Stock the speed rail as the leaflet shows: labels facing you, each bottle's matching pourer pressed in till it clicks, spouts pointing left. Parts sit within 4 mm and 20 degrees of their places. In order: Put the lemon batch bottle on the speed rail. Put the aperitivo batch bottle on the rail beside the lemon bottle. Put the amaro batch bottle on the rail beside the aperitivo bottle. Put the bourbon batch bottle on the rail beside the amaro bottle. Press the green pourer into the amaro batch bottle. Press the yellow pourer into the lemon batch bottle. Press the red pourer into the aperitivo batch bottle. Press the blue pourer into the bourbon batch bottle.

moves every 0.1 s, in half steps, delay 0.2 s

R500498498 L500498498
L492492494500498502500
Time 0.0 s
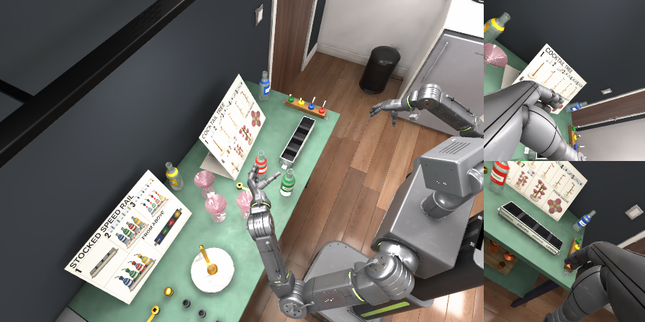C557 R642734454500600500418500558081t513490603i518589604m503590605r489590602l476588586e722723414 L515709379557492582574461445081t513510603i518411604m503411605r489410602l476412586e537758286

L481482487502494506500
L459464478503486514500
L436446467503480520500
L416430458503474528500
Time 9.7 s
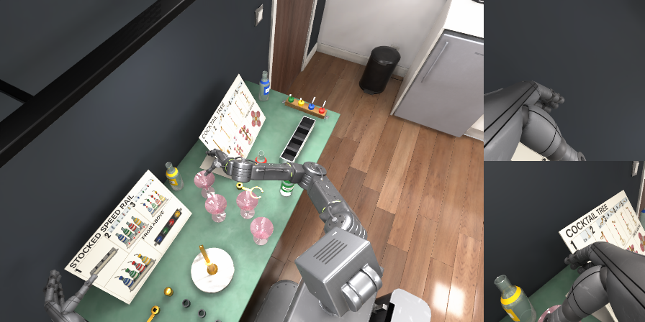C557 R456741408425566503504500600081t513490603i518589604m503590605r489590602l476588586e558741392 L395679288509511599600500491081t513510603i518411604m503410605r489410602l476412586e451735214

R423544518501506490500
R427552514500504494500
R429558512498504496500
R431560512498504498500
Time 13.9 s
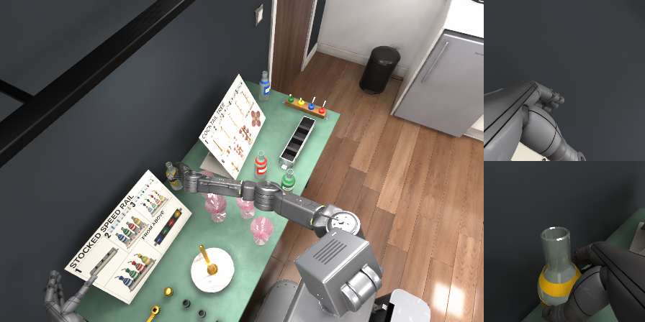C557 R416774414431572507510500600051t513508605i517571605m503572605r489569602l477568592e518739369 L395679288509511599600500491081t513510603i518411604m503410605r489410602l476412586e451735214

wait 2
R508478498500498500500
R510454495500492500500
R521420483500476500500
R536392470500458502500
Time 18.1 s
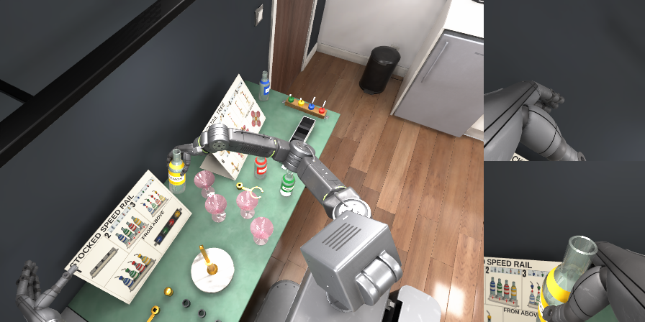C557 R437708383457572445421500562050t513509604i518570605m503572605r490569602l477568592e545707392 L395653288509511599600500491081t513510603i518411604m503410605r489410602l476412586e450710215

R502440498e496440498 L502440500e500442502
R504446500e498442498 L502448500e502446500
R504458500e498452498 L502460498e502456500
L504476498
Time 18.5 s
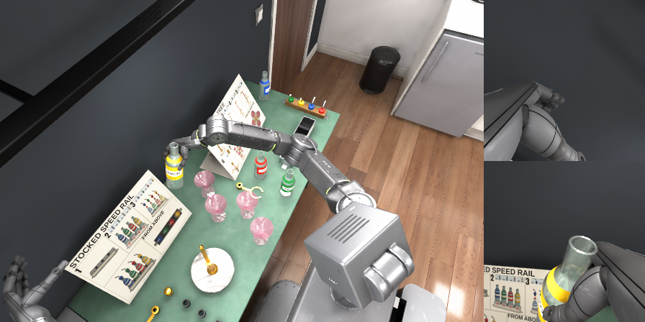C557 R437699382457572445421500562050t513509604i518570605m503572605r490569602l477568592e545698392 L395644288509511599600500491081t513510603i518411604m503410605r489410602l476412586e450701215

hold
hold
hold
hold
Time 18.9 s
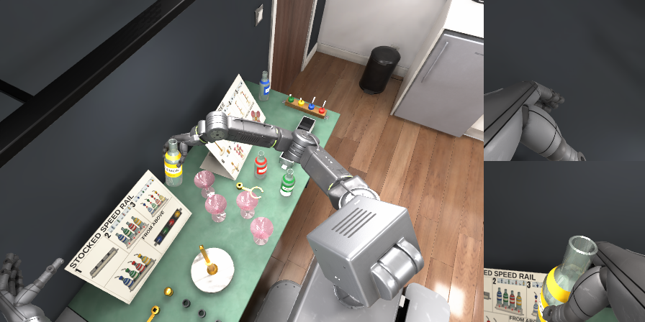C557 R437696383457572445421500562050t513509604i518570605m503572605r490569602l477568592e545694392 L395641288509511599600500491081t513510603i518411604m503410605r489410602l476412586e451698214

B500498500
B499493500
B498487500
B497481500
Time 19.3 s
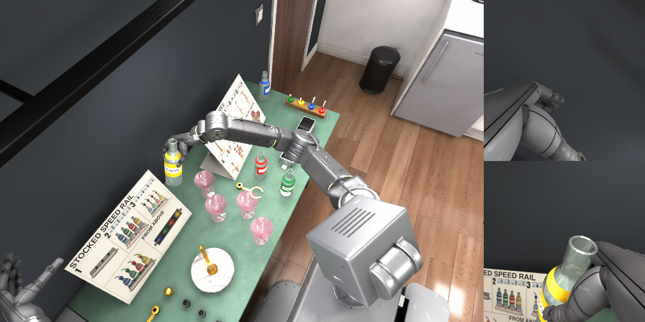C557 R437696383457572446421499562050t513509604i518570605m503572605r490569602l477568592e546694393 L395642288509511599600500491081t513510603i518411604m503410605r489410602l476412586e451698215

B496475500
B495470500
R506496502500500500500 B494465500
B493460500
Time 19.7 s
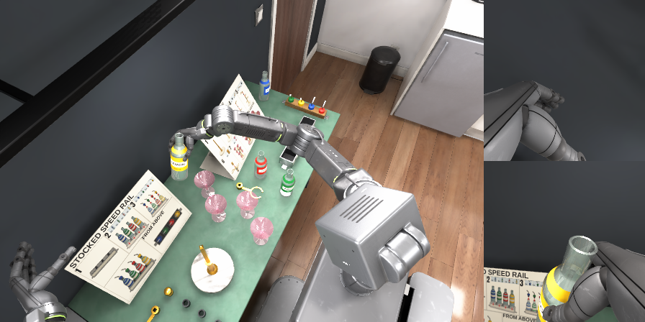C557 R444696391457572446421499562050t513509604i518570605m503572605r490569602l477568592e553694401 L401641296509511599600500491081t513510603i518411604m503410605r489410602l476412586e458698223

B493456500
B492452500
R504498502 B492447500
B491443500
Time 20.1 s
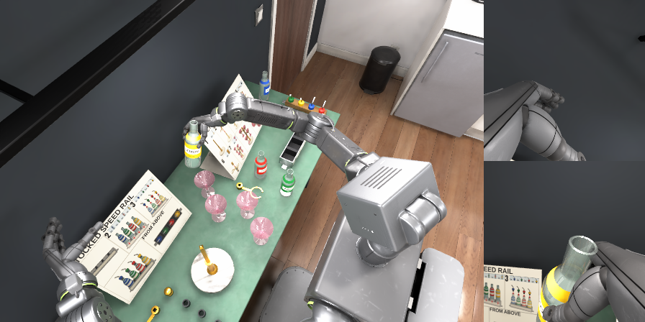C557 R454696403457572446421500562050t513509604i518570605m503572605r490569602l477568592e561694411 L411641308509511599600500491081t513510603i518411604m503410605r489410602l476412586e466698233

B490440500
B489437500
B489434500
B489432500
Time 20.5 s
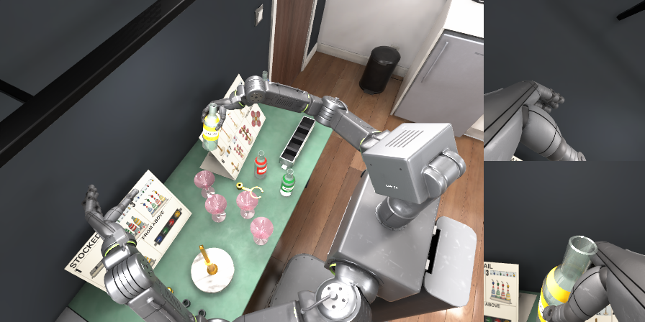C557 R472696426457572446421500562050t513509604i518570605m503572605r490569602l477568592e580694435 L429641331509511599600500491081t513510603i518411604m503410605r489410602l476412586e485698258

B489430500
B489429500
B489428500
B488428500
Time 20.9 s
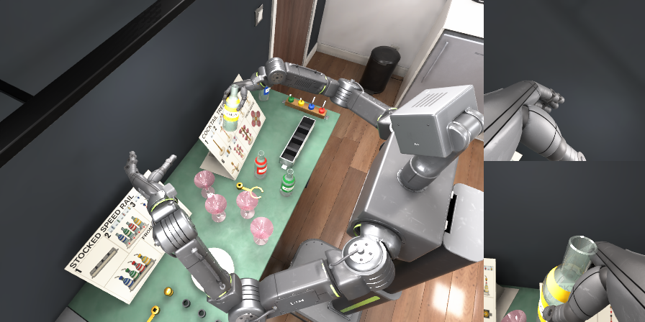C557 R490696449457572446421500562050t513509604i518570605m503572605r490569602l477568592e598694459 L448641354509511599600500491081t513510603i518411604m503410605r489410602l476412586e504698281

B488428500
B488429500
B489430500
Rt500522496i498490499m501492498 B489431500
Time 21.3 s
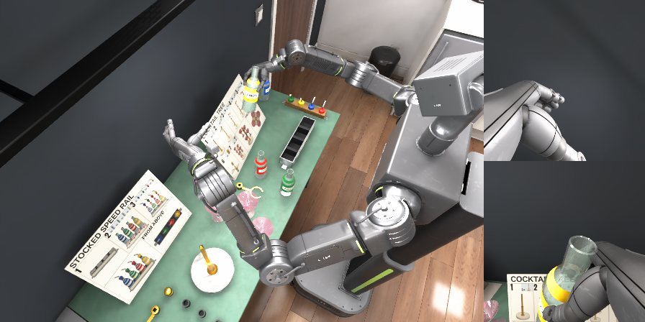C557 R507696470457572446421500562050t513509604i518570605m503572605r490569602l477568592e613694477 L465641376509511599600500491081t513510603i518411604m503410605r489410602l476412586e518698299

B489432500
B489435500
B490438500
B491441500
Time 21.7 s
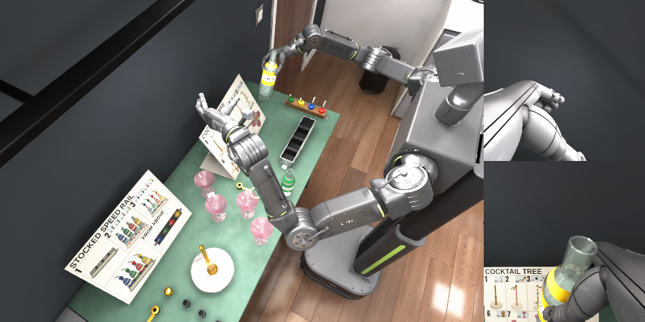C557 R528696496457572445421500562050t513509604i517570605m503572605r490569602l477568592e636694506 L485641402509511599600500491081t513510603i518411604m503410605r489410602l476412586e541698328

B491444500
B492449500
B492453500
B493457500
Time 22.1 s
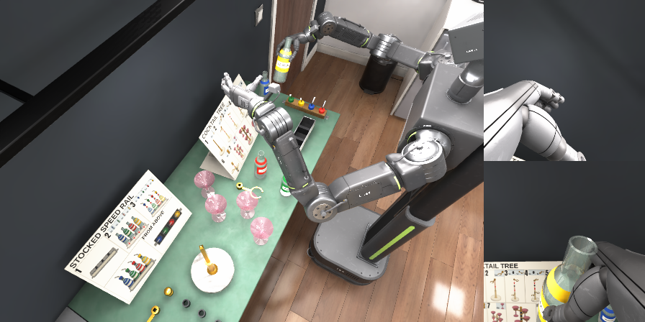C557 R541696513457572445421500562050t513509604i517570605m503572605r490569602l477568592e647694520 L499641419509511599600500491081t513510603i518411604m503410605r489410602l476412586e553698343

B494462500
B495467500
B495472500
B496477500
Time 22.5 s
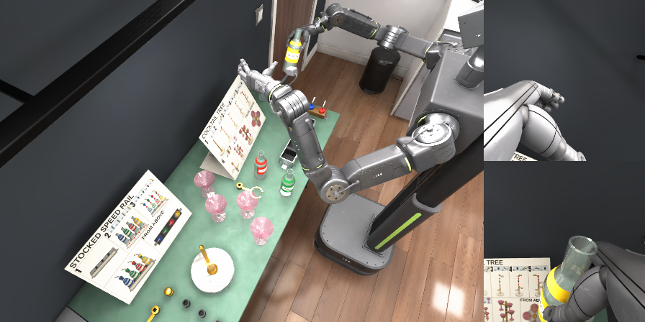C557 R554696529457572445421500562050t513509604i517570605m503572605r490569602l477568592e661694538 L511641434509511599600500491081t513510603i518411604m503410605r489410602l476412586e567698360

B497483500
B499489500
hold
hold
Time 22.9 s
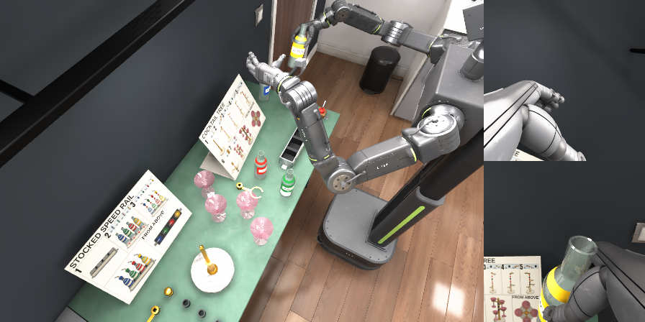C557 R559696535457572445421500562050t513509604i517570605m503572605r490569602l477568592e666694544 L516641440509511599600500491081t513510603i518411604m503410605r489410602l476412586e572698366

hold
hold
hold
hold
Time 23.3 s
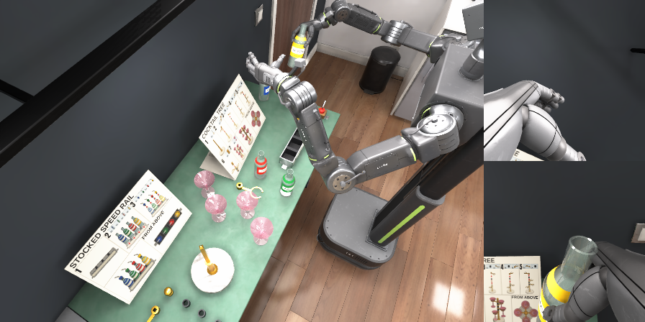C557 R558696534457572446421500562050t513509604i517570605m503572605r490569602l477568592e666694544 L515641439509511599600500491081t513510603i518411604m503410605r489410602l476412586e572698366

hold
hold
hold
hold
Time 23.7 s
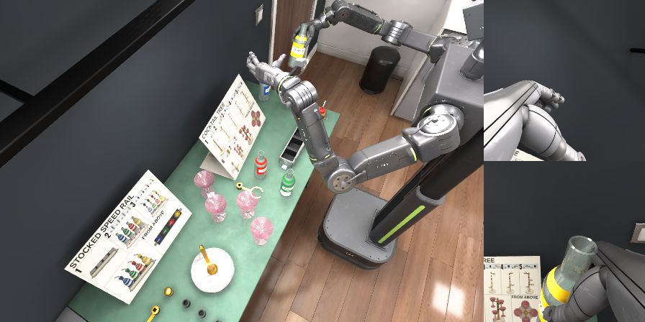C557 R558696535457572446421500562050t513509604i517570605m503572605r490569602l477568592e666694544 L516641440509511599600500491081t513510603i518411604m503410605r489410602l476412586e572698366

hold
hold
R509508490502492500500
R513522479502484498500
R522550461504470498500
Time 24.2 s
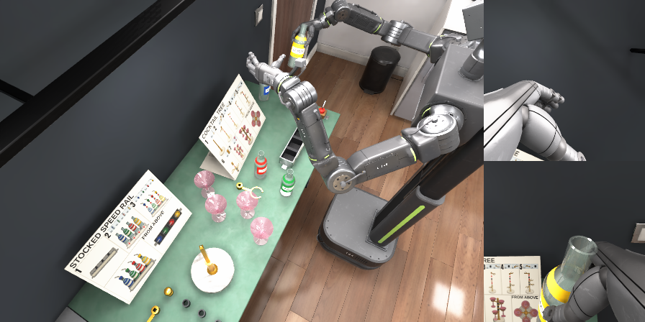C557 R558696534457572446421500562050t513509604i517570605m503572605r490569602l477568592e666694544 L515641440509511599600500491081t513510603i518411604m503410605r489410602l476412586e572698366

R529574447506460496500
R533598436506450496500
R538610430508446496500
R540616426508442496500
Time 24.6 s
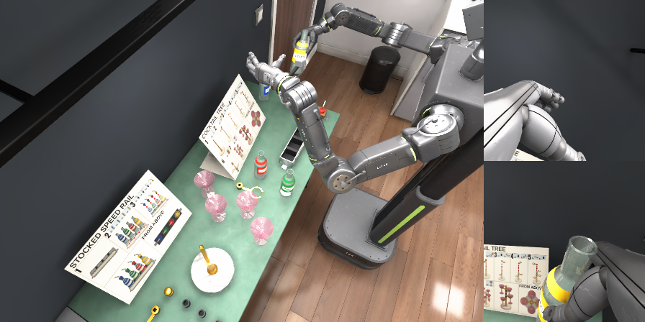C557 R561705528467574441412499548050t513509604i517570605m503572605r490569602l477568592e669699543 L515641440509511599600500491081t513510603i518411604m503410605r489410602l476412586e572698366

R540618424508442498500
R542618424504440498500
R544618424502436500500
R544620424496430500500
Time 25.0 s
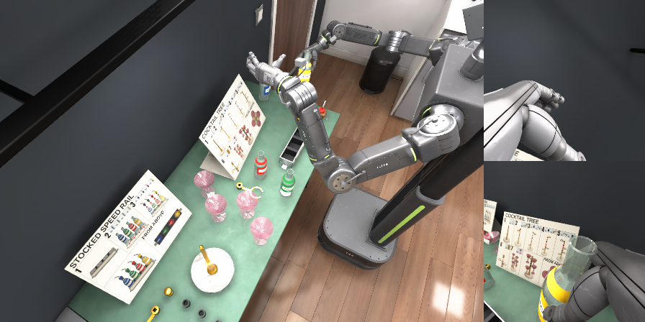C557 R568724516488577438402499519050t513509604i517570605m503572605r490569602l477568592e670707540 L515641440509511599600500491081t513510603i518411604m503410605r489410602l476412586e572698366

R542620428492428500500
R533614436490430499500
R527604445492440500500
R518586461494456500500e446510461
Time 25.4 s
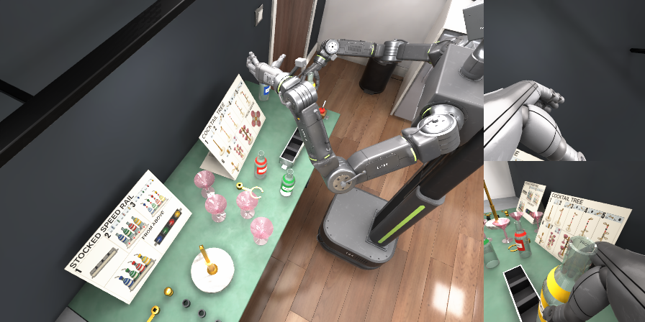C557 R575743505513576436402500481050t513509604i517570605m503572605r490569602l477568592e665715533 L515641440509511599600500491081t513510603i518411604m503410605r489410602l476412586e572698366

R511566475498472500500e459498476
R507538488t500521497i500490500r500496500e475492489
R504518496e484494495
hold
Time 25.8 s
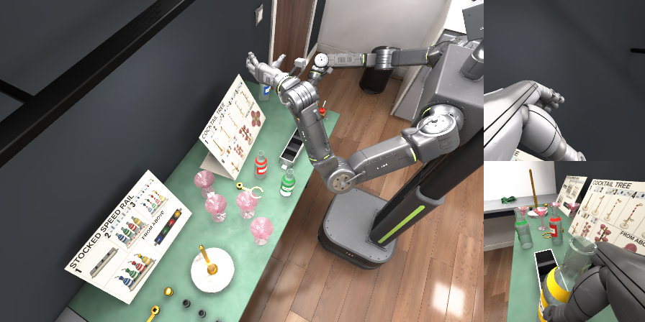C557 R578757498528574438409499458050t513509604i517570605m503572605r490569602l477568592e659716528 L515641440509511599600500491081t513510603i518411604m503410605r489410602l476412586e572698366

hold
hold
hold
hold
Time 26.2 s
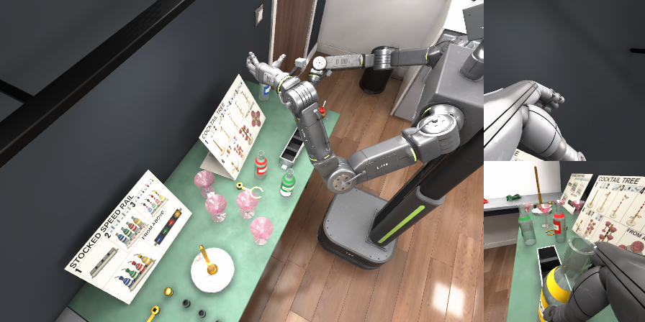C557 R578759498529574439410500457050t512509604i517569606m503572605r489569602l477568592e658716528 L515641440509511599600500491081t513510603i518411604m503410605r489410602l476412586e572698366

R504496500
R504496502
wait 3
R504496498506498504500
R504494496514498509500t502522497
R504492492523496515500
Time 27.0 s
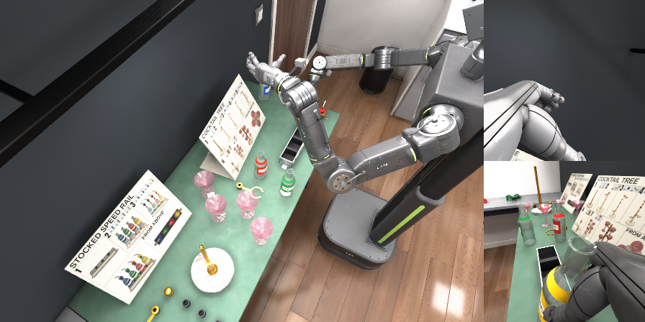C557 R578759498529574439410500457050t512509604i517569606m503572605r489569602l477568592e658715528 L515641440509511599600500491081t513510603i518411604m503410605r489410602l476412586e572698366

R505490490531496520500
R505490490531496520500
R504490492525496515500
R504494494515498511500
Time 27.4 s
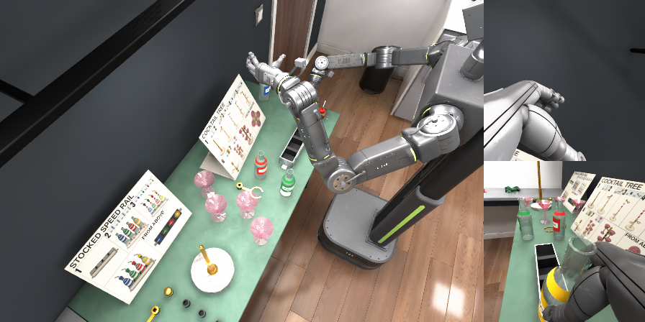C557 R578758498524583450411498455050t513509604i517570606m503572605r489568602l477568592e662715531 L515641440509511599600500491081t513510603i518411604m503410605r489410602l476412586e572698366

hold
hold
hold
hold
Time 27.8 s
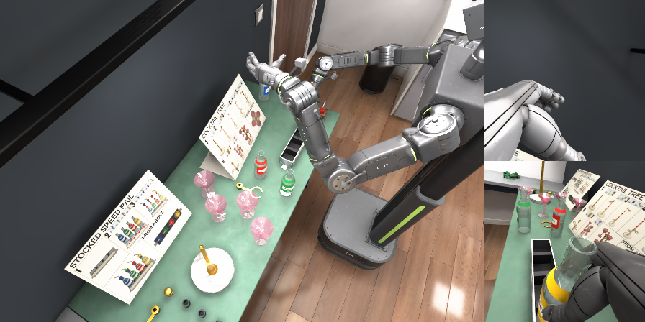C557 R578758497519589458411497454050t513509604i517570606m503572605r489568602l477568592e663714532 L515641440509511599600500491081t513510603i518411604m503410605r489410602l476412586e572698366

R502502500500496500500
R502510500502494500500
R502516500
R502518500
R502520500
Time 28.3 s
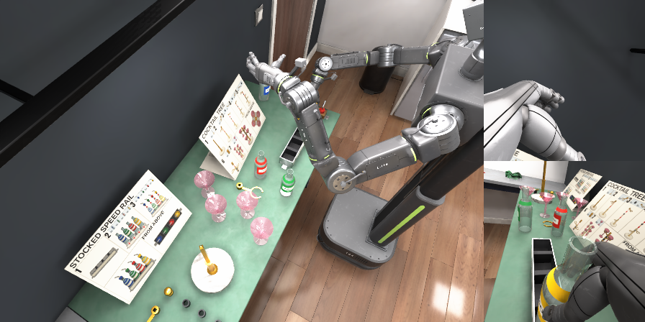C557 R578759497520589459412497452050t513509605i517570606m503572605r489568602l477568592e663715532 L515641440509511599600500491081t513510603i518411604m503410605r489410602l476412586e572698366

R502524500
R504532500t500522496m500493499r501496500
R504538500
R502540500
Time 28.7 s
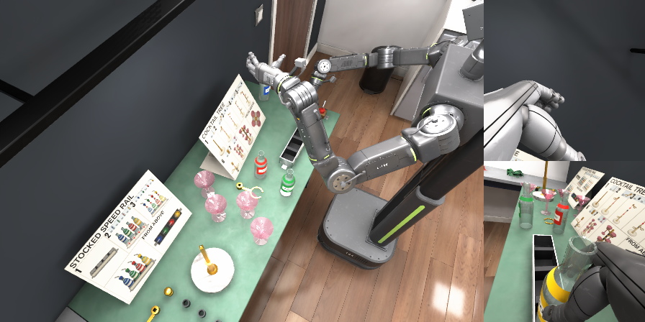C557 R578764497520589459413498451050t513509604i517570606m503572605r489568602l477568592e662716530 L515641440509511599600500491081t513510603i518411604m503410605r489410602l476412586e572698366

R502538498
R502530500
R504522500
hold
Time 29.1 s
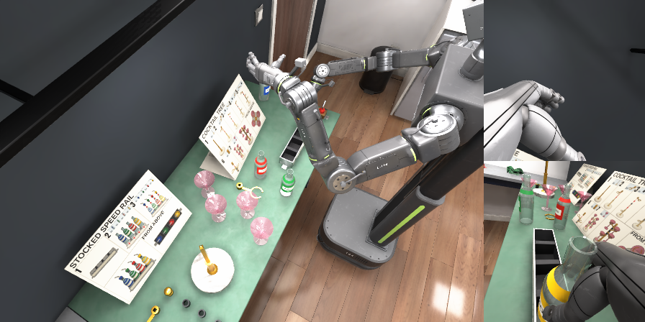C557 R578770497521589459413498451049t513509604i517570606m503572605r489569602l477568592e661718527 L515641440509511599600500491081t513510603i518411604m503410605r489410602l476412586e572698366

hold
hold
hold
Rt499521497i499490499m501492499
hold
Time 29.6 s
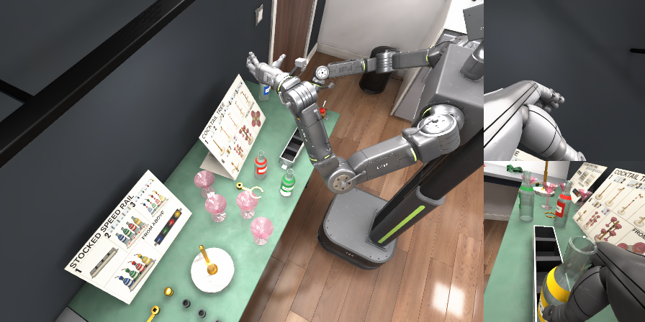C557 R578772497520589459413498451049t513509604i517570606m503572605r489569602l477568592e661719527 L515641440509511599600500491081t513510603i518411604m503410605r489410602l476412586e572698366

Rt499511499i500495500m500496500r501498500 L502508498
R502498500t501500500i500501500m499500500r499500500 L502528494496502500500
R502496500t500499500m500501500r500501500l500501500 L501560488492504502500
Rt500499500i500502500m500502500r500502500l500502500 L497594482488508501500
Rt500499500i500502500m500503500r500503500l500503500 L495624478484510503500
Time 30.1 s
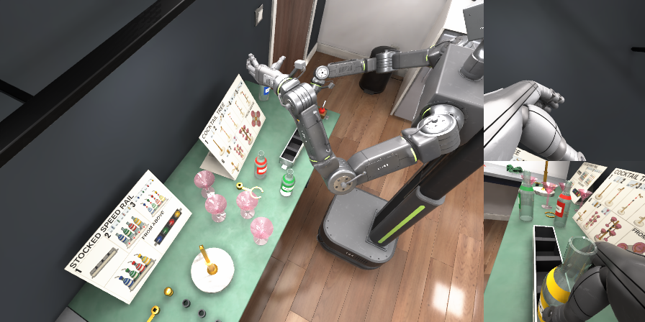C557 R578772497520589459413498451053t513507604i518571606m503573605r489569602l477568592e661719527 L515645439509513599600500491081t513510603i518411604m503410605r489410602l476412586e573700365

Rt500498500i500503500m500503500r500503500 L493644476480512503500
R502490502t500491500i500509500m500508500r500510500l500509498 L493652472476512503500
R497478510t500487500i500512500m500513500r501512500l500513496 L493656472474514505500
R492458530498506500500t500485499i500514499m500513500r501517500l500514494 L493656472472518507500
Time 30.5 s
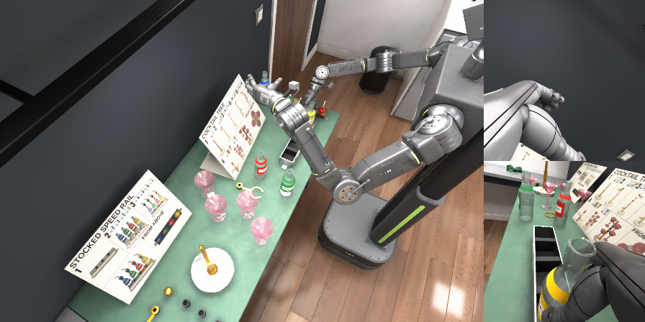C557 R578771497520589459413498451060t513504605i518575606m503577605r489574602l477573592e661719527 L514667435515522596599500485081t513510603i518411604m503410605r489410602l476412586e579708359

R489440556496518500500i500509498l500510495 L493658472468520506500
R488428583494534498500t500496499 L493658472468522508500
R488424608490550495500l500501500e528464544 L493656472470520508500
R490424622484560495500e534464544 L495656472474518509500
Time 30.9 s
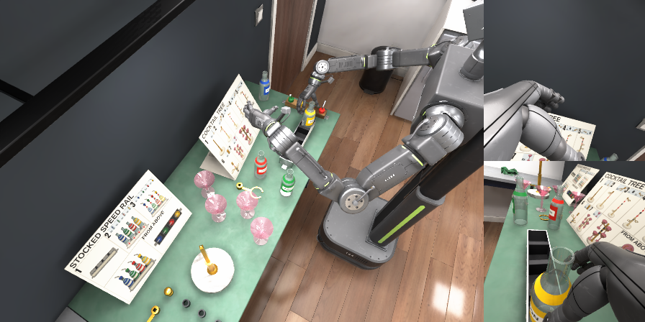C557 R576763504517588457409498458081t513490603i518587605m503590605r490590603l476587586e662716530 L512693430523538589597500475081t513510603i518411604m503410605r489410602l476412586e584713355

R491426630480568495500l500500501 L495658472476516507500
R493428634478572497500l500501499 L493658472478514507500
R495430634474576497500 L493658472480512507500
R495430634472578501500 L493660472482510507500
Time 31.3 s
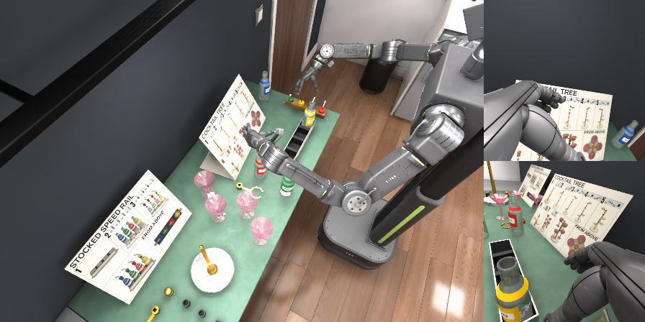C557 R574751524502583445400498493081t513489603i518588605m503590605r490590602l477586587e669710537 L511719425530551581594500465081t513510603i518411604m503410605r489410602l476412586e588718356

R497432634470580504500 L495660472484510507500
R497434628472576509500 L495656474484510507500
R498440618473570511500 L497646478486508507500
R497450598479560511500 L499626484488506505500
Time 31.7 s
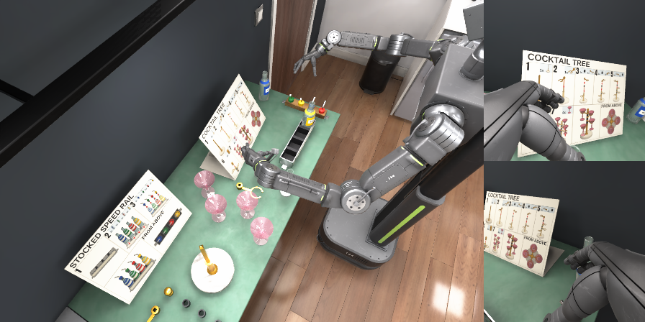C557 R572740546475574437407499536081t513489603i518588605m503590605r490590602l477585587e676707542 L510745420532559574592500460081t513510603i518411604m503410605r489410602l476412586e589721360

R498460576483546509500 L500600492490504503500
R499474548490532507500 L502566496
R501484526 L504536500496502502500
hold
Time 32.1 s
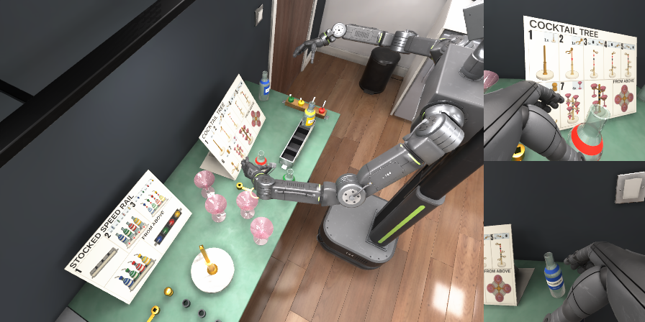C557 R570733560454565440421500561081t513489603i518588605m503590605r490590602l477585587e679705543 L509763419533563570590500457081t513510603i518411604m503410605r489410602l476412586e587722366

hold
hold
hold
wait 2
R502500496e496494504 L502496498
